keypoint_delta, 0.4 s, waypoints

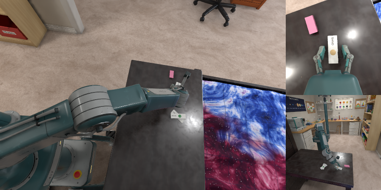R 234 683 343, 26 75 60, 91 1 -41, 44. Camera 696, 6 92 39, 100 -7 0

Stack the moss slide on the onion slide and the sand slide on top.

R499500500537500484464499517
